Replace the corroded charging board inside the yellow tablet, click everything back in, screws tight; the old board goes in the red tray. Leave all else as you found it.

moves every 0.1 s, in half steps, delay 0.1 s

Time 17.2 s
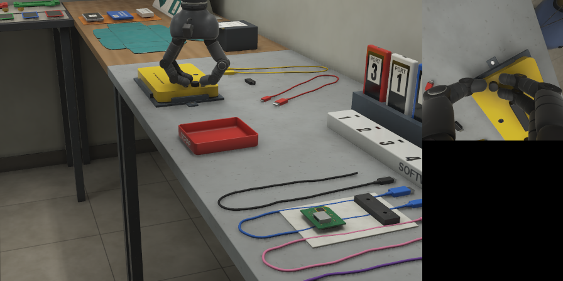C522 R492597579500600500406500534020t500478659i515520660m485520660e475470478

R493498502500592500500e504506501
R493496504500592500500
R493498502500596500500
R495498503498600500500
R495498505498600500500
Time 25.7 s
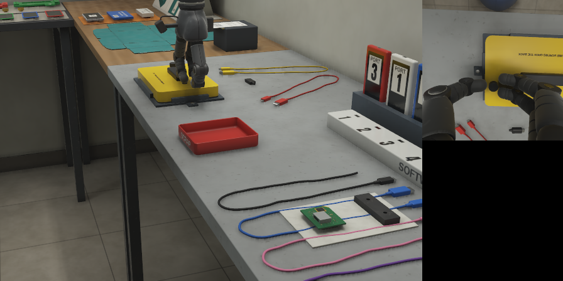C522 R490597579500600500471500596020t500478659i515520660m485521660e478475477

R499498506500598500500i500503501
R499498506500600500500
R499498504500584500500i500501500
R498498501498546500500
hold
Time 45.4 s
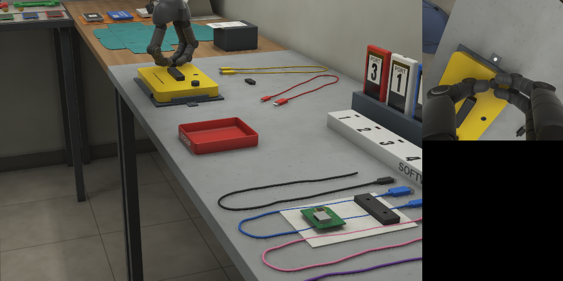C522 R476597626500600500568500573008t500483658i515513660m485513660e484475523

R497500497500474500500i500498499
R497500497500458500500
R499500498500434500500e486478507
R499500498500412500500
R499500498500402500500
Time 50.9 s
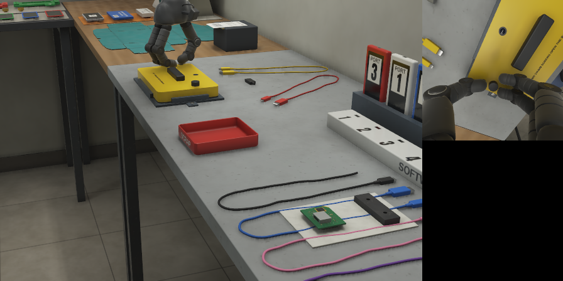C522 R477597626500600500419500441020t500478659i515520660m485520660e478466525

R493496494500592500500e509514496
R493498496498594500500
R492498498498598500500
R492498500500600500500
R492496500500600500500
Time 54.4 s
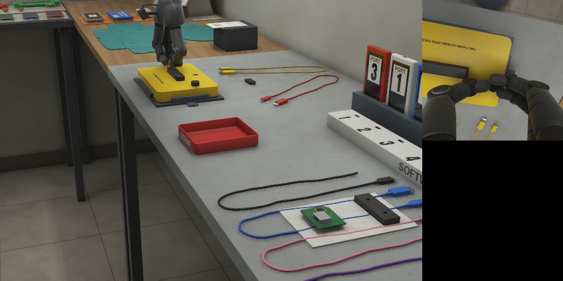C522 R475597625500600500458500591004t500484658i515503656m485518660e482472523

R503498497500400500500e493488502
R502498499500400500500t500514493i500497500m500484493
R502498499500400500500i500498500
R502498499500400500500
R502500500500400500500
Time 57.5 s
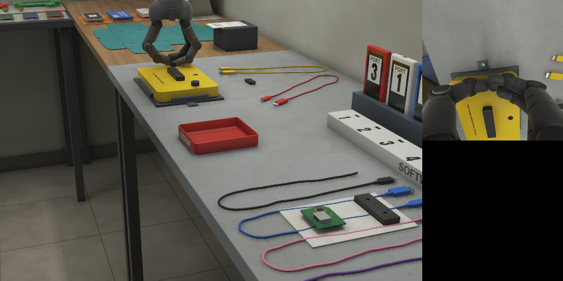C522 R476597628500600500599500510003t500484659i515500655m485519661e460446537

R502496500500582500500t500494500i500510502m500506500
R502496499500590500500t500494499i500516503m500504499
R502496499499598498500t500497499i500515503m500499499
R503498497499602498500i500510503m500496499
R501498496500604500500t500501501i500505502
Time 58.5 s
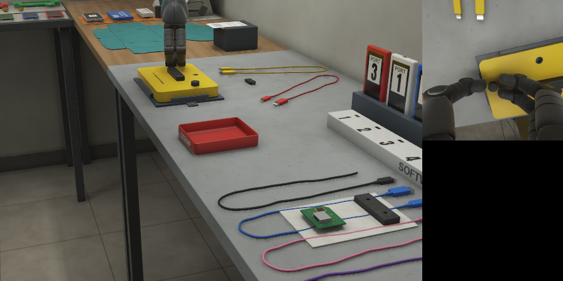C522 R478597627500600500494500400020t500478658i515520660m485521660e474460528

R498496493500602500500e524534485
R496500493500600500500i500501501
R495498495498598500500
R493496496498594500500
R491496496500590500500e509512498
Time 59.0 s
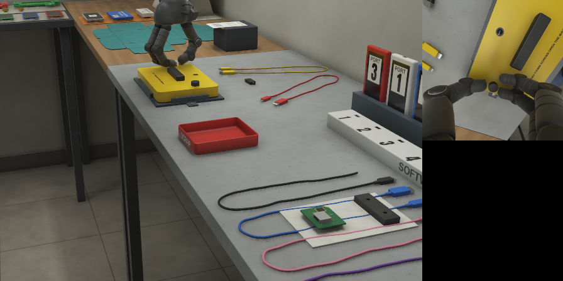C522 R478597625500600500418500443020t500478658i515521660m485521660e479467524

R493498496500590498500e509514496
R493496496500592498500
R492498498500596500500
R492496500500600500500
R492498500498600500500
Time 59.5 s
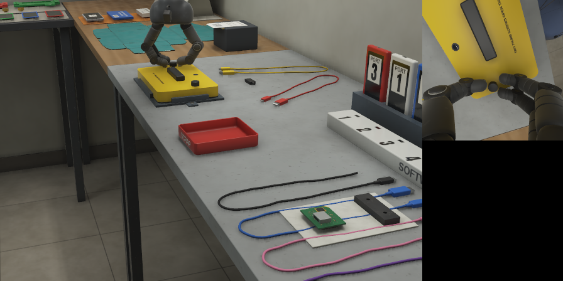C522 R476597625500600501403500524020t500478658i515521660m485521660e481470522

R491498502498598500500e516526502
R493498502500598500500
R493496502500598500500
R493496504500598500500
R493498504498598500500
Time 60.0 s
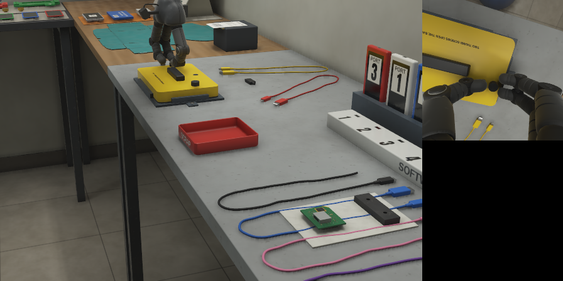C522 R475597625500600500451500587020t500478658i515521660m485521660e484475522

R495500503498600500500e514524503
R497500505500600498500t500499501
R499498504500596498500
R497496503500566500500
hold
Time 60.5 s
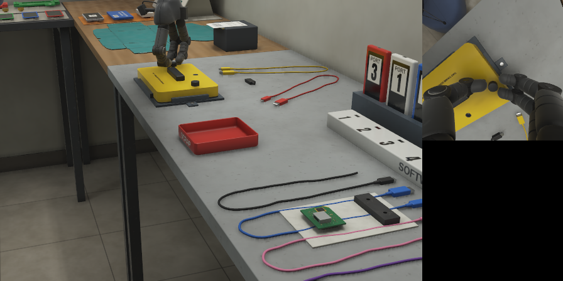C522 R475597627500600500543500590020t500478659i515521660m485521660e486478523

hold
hold
Rt500505500i500495500m500495500
R498500500
Rt500505500i500495500m500495500
Rt500503500i500495500m500500499
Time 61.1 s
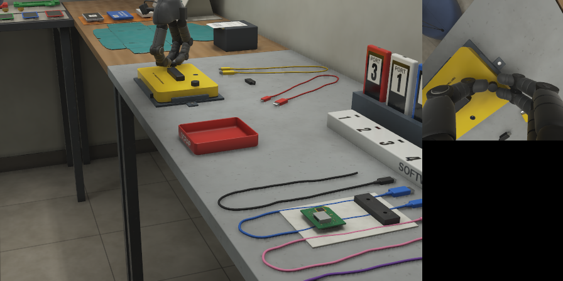C522 R475597627500600500547500588013t500482659i515517660m485517660e486479523

R497498497t500498500i500495500
R497498497500498500500i500495500
R498498500500496500500i500495500
R498496500500494500500t500501500i500498500
R497496497500484498500t500506497i500497498m500496499
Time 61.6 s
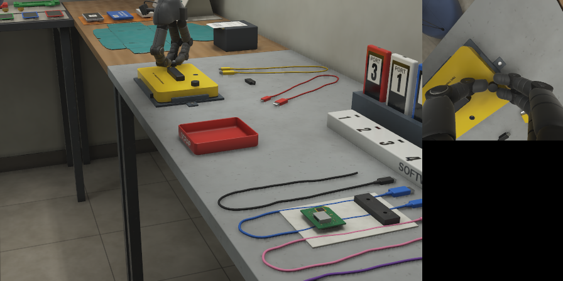C522 R475597627500600500546500589011t500480659i515510660m485518660e486479523

R497496497502468499500t500512494i500494495m500492496
R497496495502440500500t500512494i500492495m500490496e501502496
R497496495500414500500t500512494i500493496m500489495
R499498496500402500500t500512493m500487494e487478503
R499498496500400500500
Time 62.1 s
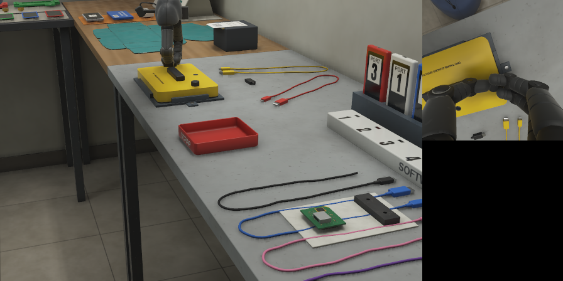C522 R474597626500600500506500600004t500484658i515502655m485519660e485477522

R499498496500400500500t500514492i500497499m500485493
R501498496500398500500m500484493
R501498496500398500500
R500498498500400500500
R502500499500398500500
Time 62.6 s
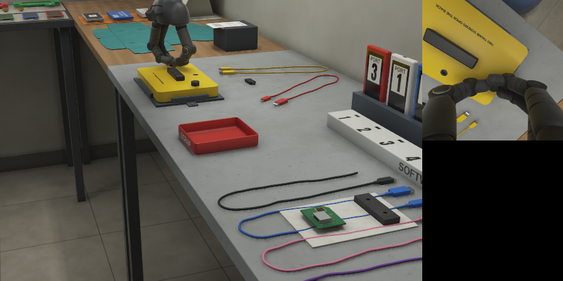C522 R476597625500600501420500559002t500485659i515499654m485519661e481471522

R502500499500400500500e492488508
R502500500500400500500
R502500500500398500500
R500500500500398500500i500498500m500483492
R500500502500400500500
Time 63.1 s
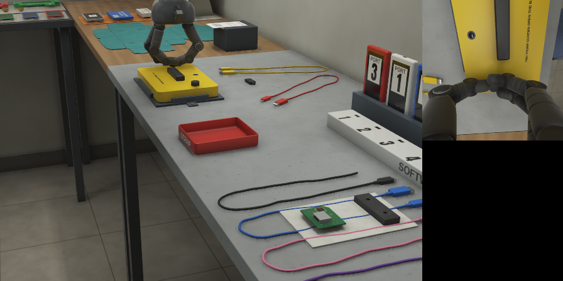C522 R477597625500600501404500472002t500485659i515499655m485519661e478465524

R500500502500402500500e488484516
R500500502500402498500
R500500502500400498500
R497500503500398500500
R497500503500398500500
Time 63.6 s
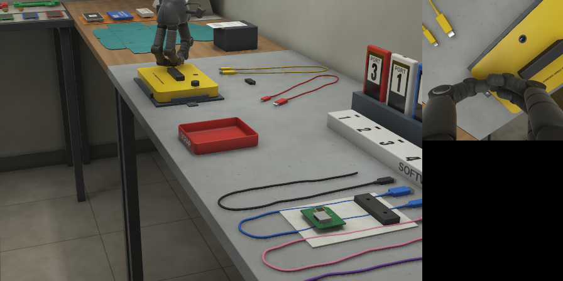C522 R478597627500600500462500408001t500485659i515499655m485519661e473459528

R497500503500398500500
R495500503502398500500
R496500501502396500500e484484517
R496500501502396500500
R494500501500396500500
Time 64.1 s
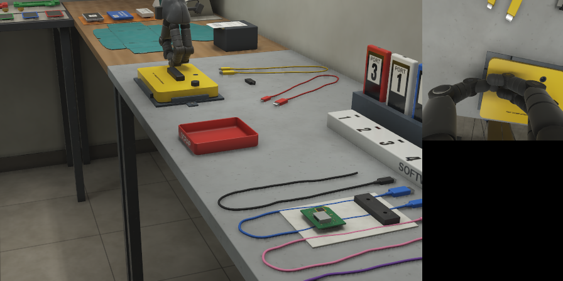C522 R477597628500600500551500414001t500485659i515499655m485519661e467452533

R494500501500394500500
R494500501502394500500t500513493m500483491
R494500499502398500500
R494500499502398500500e487490513
R494500499500420500500e499502506
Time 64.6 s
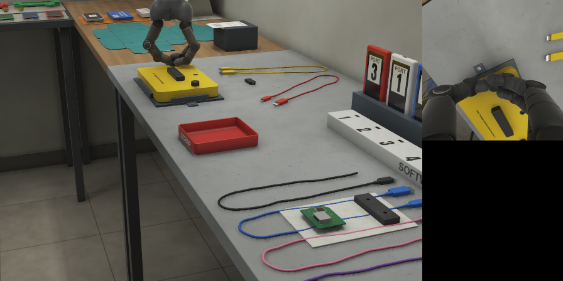C522 R476597628500600500600500491001t500485659i515499655m485518661e459445538

R498500500500460500500
hold
hold
R498500500
R498500500500502500500t500507497m500491496
R498498500500504500500t500499500i500499500m500499500e518514494
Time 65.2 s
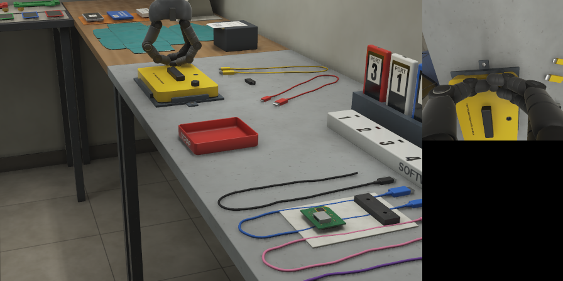C522 R475597628500600500598500518001t500485659i515499655m485519661e458444538

R500496500500522500500t500498500i500502500m500501500e538532480
R502496500500550500500t500497500i500503500m500503500
R502496500500572500500t500496500i500505500m500505500
R502496500500584500500t500493500i500513502m500507500e532532487
R502496499500594500500t500495499i500517503m500503499
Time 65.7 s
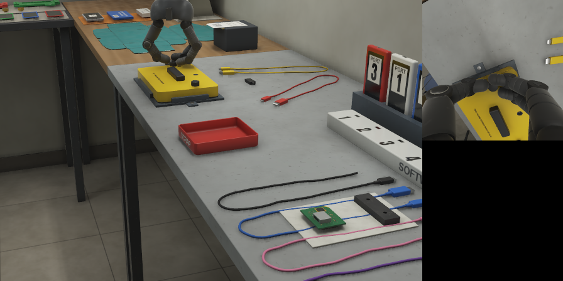C522 R476597628500600500599500488007t500481659i515501655m485521661e463449535

R503498497498600500500t500498499i500515503m500499499
R503498497499602498500i500509503m500496500
R501496496499602498500t500501500m500496500
R501496494500604500500i500502501e531536483
R499498494500602500500
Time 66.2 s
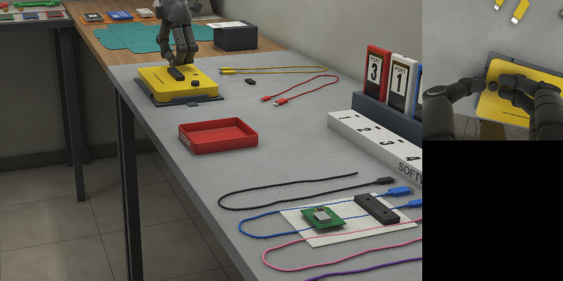C522 R477596628500600500544500410020t500477658i515519660m485521661e470456530

R500500492498602500500
R498498493499602498500
R497496495499602498500e526532488
R496496493500602500500
R496498493500600500500i500501501
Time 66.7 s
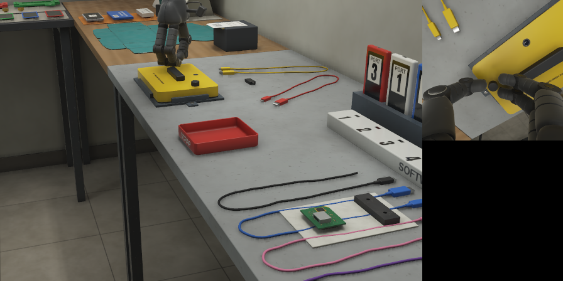C522 R478596626500600500454500411020t500478659i515520659m485520660e476463526

R495498495498596500500
R493498496498592500500e506512499
R493498496499590498500e507510498
R493496496500590498500e511518497
R492496498500596500500
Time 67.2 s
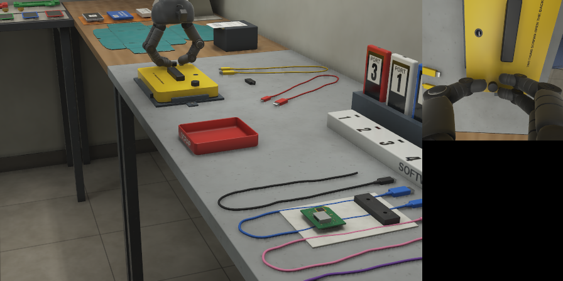C522 R477597625500600500403500475020t500478659i515520660m485520660e479468523

R492498498500598500500
R492498500498598500500
R492496500498598500500
R491496502500600500500
R493496502500600498500e517528498
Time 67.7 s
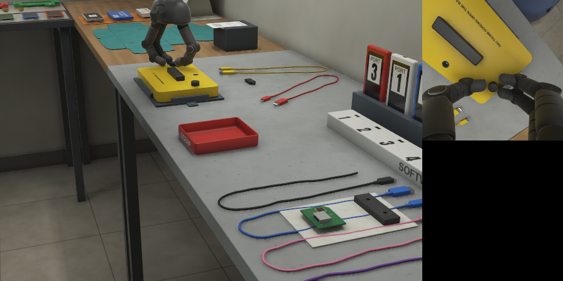C522 R475597625500600500420500560020t500478659i515520660m485520660e482472522

R493498502500598498500
R493498504500598500500
R495498505500600500500
R493500502500598500500
R497498503500598500500e512526501
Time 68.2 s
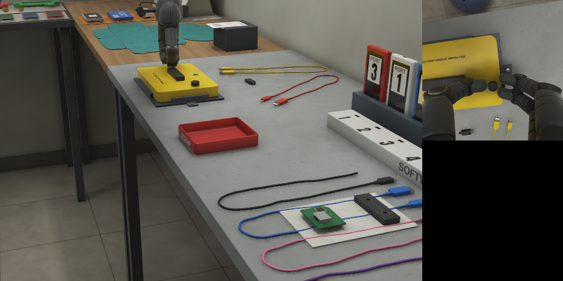C522 R474597626500600500496500600020t500478658i515520660m485520660e485476523

R499496504500594500500
R497498503500560500500
R496496501500522500500
hold
R498496500
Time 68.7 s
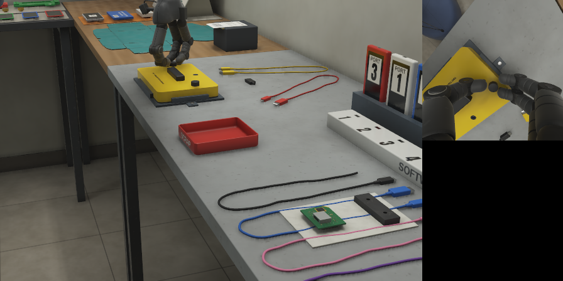C522 R474597627500600500548500588020t500478658i515520660m485520660e486479523

R498498500t500504500i500496500m500495500
Rt500505500i500495500
R496500499i500495500m500494500
Rt500504500i500495500m500500499
R496498499500498500500t500498500i500495500
Ri500495500
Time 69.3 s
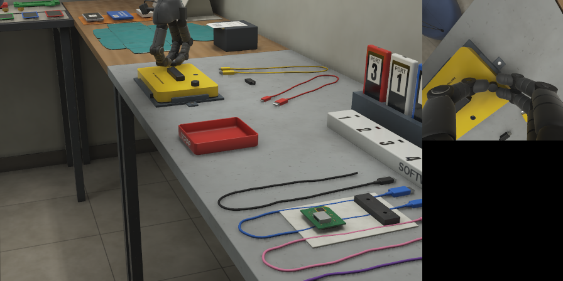C522 R474597627500600500548500588011t500483659i515515660m485518661e486479523

R498498500500498498500i500495500
R498498500500498498500i500495500
R496496499500494500500t500506498i500497498m500496499
R497496497500482500500t500511494i500494495m500492496
R497498497500468500500t500514492i500492493m500488494
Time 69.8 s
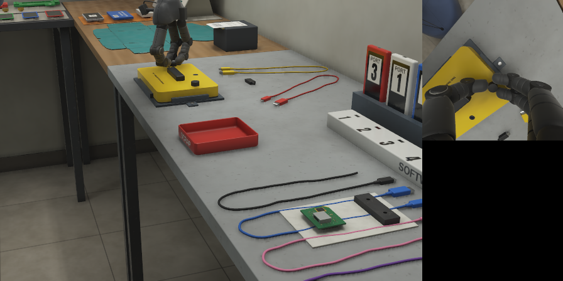C522 R474597627500600500545500589009t500481658i515508660m485518660e486479523

R497498495500440500500t500509495i500496497m500491495
R498498493500414500500t500508497i500500501m500491497e499496496
R499498494500402500500t500509496i500501502m500489496e490480498
R499498494500400502500t500510495i500499501m500488495
R501498496500400500500t500511493i500497498m500486493
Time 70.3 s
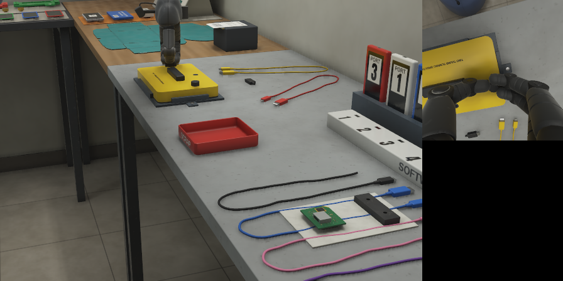C522 R474597626500600500488500599004t500484658i515503656m485519660e484476522

R501500496500400500500t500512493i500496498m500485493
R503500497500398500500t500512492
R503498497500398500500t500514492i500497499m500483492
R502498499500400500500
R502500499500400500500e492490506
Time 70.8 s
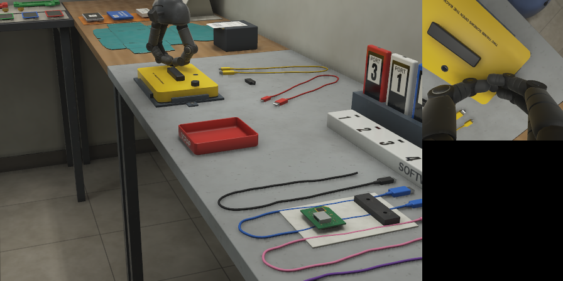C522 R476597625500600500414500552002t500485658i515499655m485519661e480469523

R502500500500400500500
R502500500500398500500
R501500502500398500500
R501500502500400500500
R500500502500400500500
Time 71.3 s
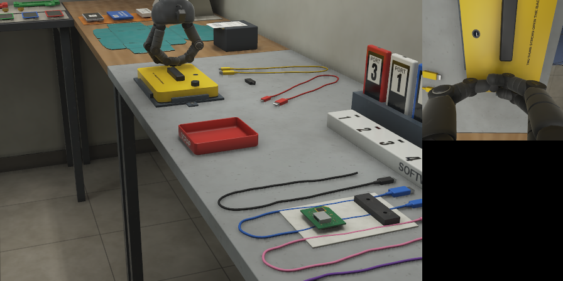C522 R477597625500600500404500473002t500485658i515499655m485519661e477464524

R500500502500400500500
R499500504500400500500e488484518
R497500503500398500500
R497500503500400500500
R497500503502398500500
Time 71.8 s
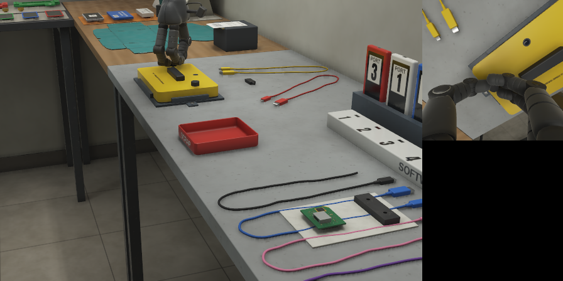C522 R478597627500600500471500404002t500485658i515499655m485519661e472458529

R495500503502398500500
R496500501502394500500
R493500502500394500500
R494498501500396500500
R494498501502398500500
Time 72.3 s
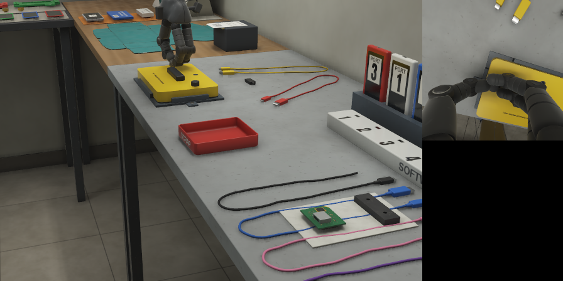C522 R477597628500600500560500420002t500485658i515499655m485519661e465450534

R492496498502396500500e480482516
R492496498502398500500
R492496498500398500500e485488513
R495496497500422500500e496498507
R499496498500460500500
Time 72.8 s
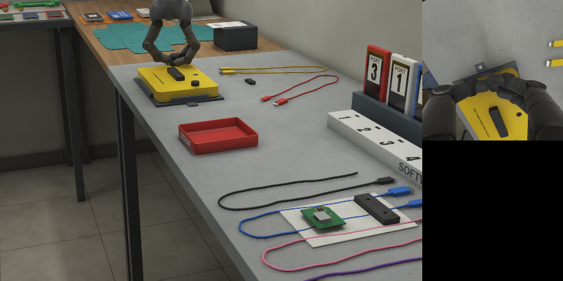C522 R476597628500600500600500492001t500485659i515499655m485519661e458444538

Rt500514492i500497499m500481490
R498496500
hold
Rt500507496i500499499m500490495
R498496500500498500500t500499500i500500499m500499500e518516494
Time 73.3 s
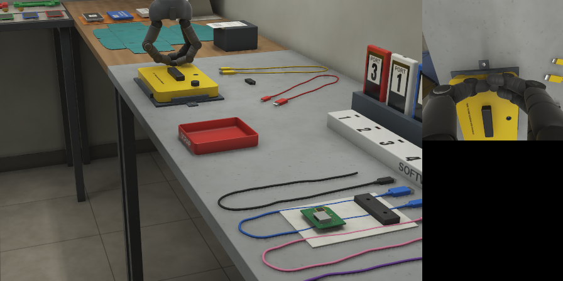C522 R475597628500600500598500518001t500485659i515499656m485519662e457444538

R498498500500496500500t500498500i500502500m500501500e525522490
R499498498500496500500t500497500i500503500m500503500e525522490
R496498499500496500500t500496499i500505500m500505499e523520491
R496498499500496500500t500492500i500513502m500508499e522522493
Rt500487500i500522503m500512499e520522493
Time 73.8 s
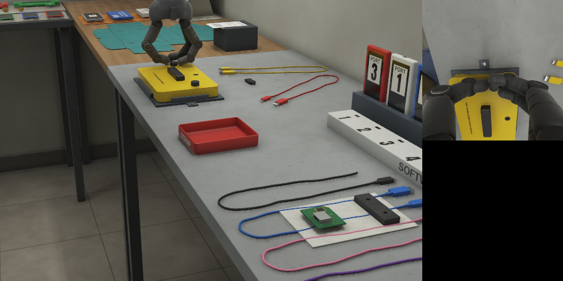C522 R475597628500600500598500522009t500481659i515503655m485523661e462447536

R498496500500498500500t500490500i500522504m500507499e521522491
R498486500500510500500m500502499e528528484
R498474500500530500500t500499500i500508502m500498500e544542471
R499470496500554500500e555560460
R499474485500576500500m500498500e547554460
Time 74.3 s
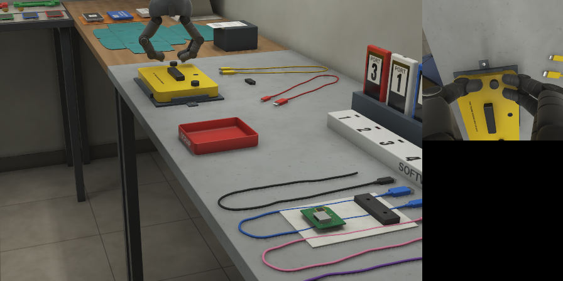C522 R475594628500600500599500513035t500470658i515526660m485530660e468453530

R499478479498588500500e529534466
R500482473499596498500e522526468
R501492469499600498500
R503498464498602500500
R503500464498602500500
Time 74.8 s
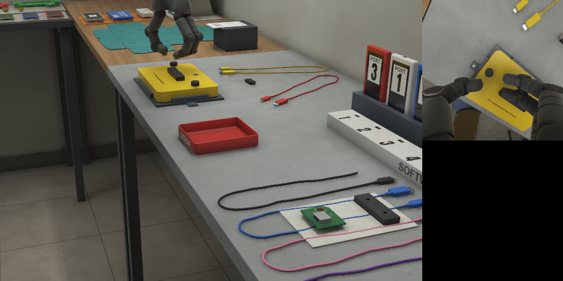C522 R476590622500600501573500432035t500470659i515527660m485528660e476463519

R502498466498602500500
R502496467498598500500e512518466
R502496467500596500500
R502496466499600498500
R503498464498602500500
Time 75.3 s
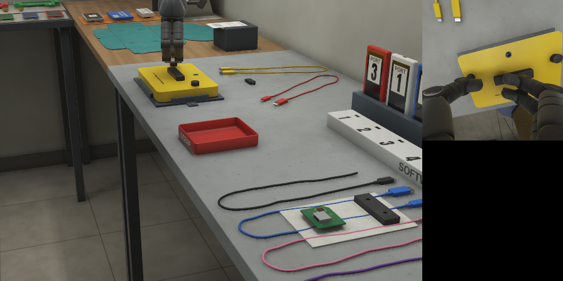C522 R478590613500600500491500400035t500470659i515527660m485528660e480468509

R502496466498602500500
R503498464498604500500e520538462
R502500466498602500500
R501504469498600500500
R501508480499572498500
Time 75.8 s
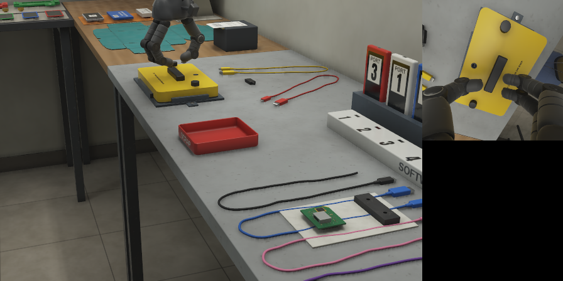C522 R479591604500600500420500440035t500470659i515527660m485528660e484476499

R498512491499532498500e501502496
R497510497e495490503
R496502499500500500500e491484504
Re494490501
hold
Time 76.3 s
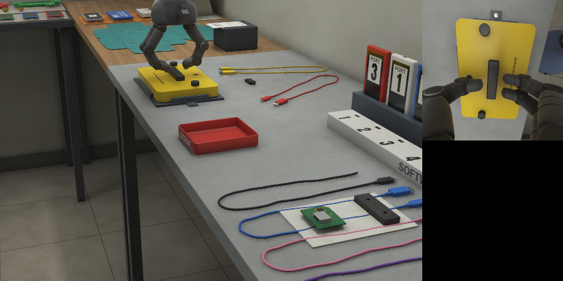C522 R479593602500600500405500469035t500470659i515527660m485528660e483475497

hold
hold
R498508500
R498516501
R498518500
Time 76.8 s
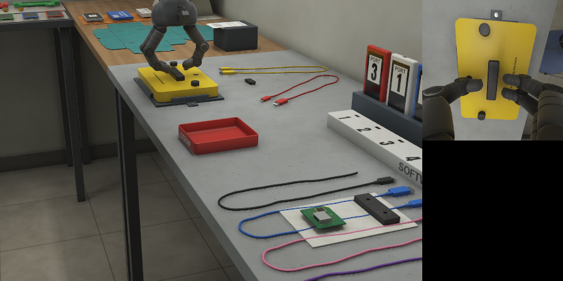C522 R479595602500600500405500468035t500470659i515527660m485528660e483475497

R498512500
R498508500
R498504500
hold
hold
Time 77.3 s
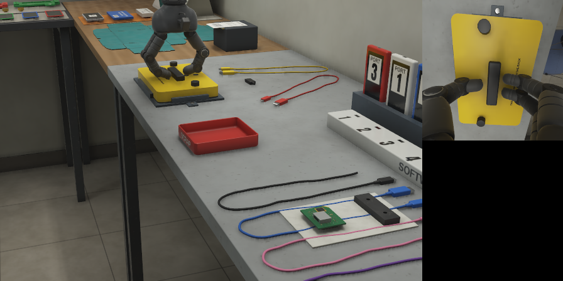C522 R479598602500600500405500468035t500470659i515527660m485528660e484476499

hold
Rt500505500i500495500m500495500
hold
Ri500495500m500495500
Rt500503500i500495500m500495500
Ri500495500m500495500
Rt500503500i500495500m500495500
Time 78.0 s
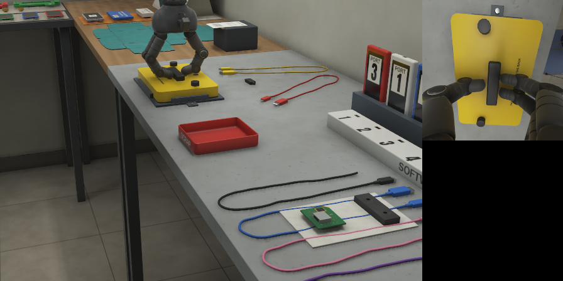C522 R479598602500600500405500468024t500476659i515522660m485522660e484476498

Rt500504500i500501500m500498500
Rt500504500m500500499
Rt500502498i500496498m500496498
Rt500508494i500489495m500490495
Rt500514491i500484493m500485493
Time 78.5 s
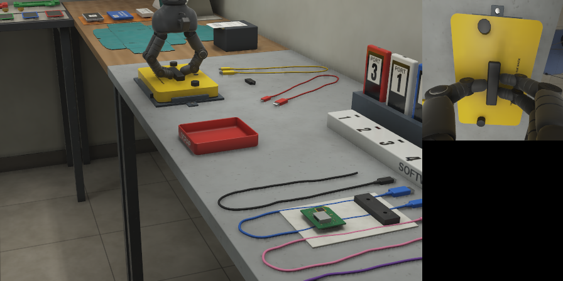C522 R479598602500600500405500468019t500479659i515520660m485520660e484476498

Rt500515491i500485493m500485493
Rt500516491i500485493m500485493
R498494500
R498490500
R498488500
R498486500
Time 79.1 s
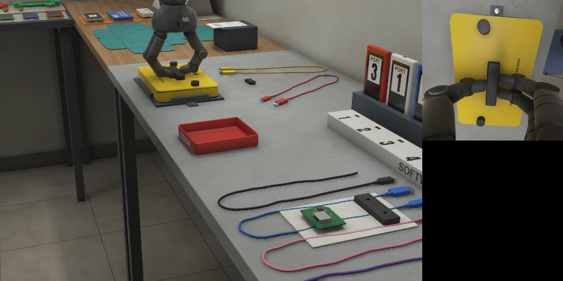C522 R479598602500600500405500468016t500480658i515518660m485518659e484476498

R498488500
R498490500
hold
R496494499
R496494499
hold
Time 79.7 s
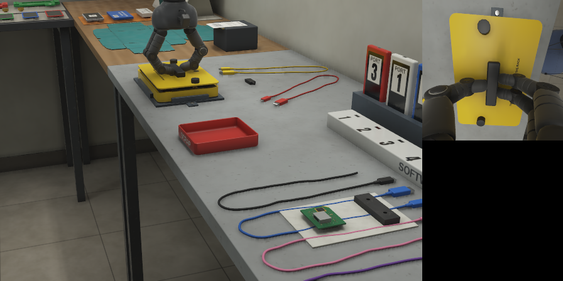C522 R479596602500600500405500468016t500480658i515518660m485518660e483476498

hold
hold
R498482500
R501470496
R513470479e494494474
R530478460e487486460
